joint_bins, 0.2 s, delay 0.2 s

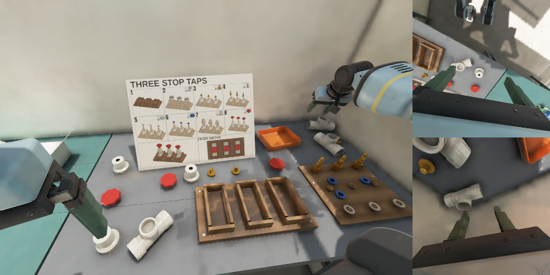R joints 126 66 -94 52 81 -63 22, 617 -707 901, 42 -28 -86, 55 83 0, 57. L joints 147 35 -80 124 -59 98 -87, 348 113 1041, 0 0 -100, 0 100 0, 110. Torso joints 333. Base. Camera 218 -32 1246, 73 -29 -62, -37 -93 0

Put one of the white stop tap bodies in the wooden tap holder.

123 128 128 124 128 131 132 131 128 128 128 128 128 128 128 255 128 128 128 128
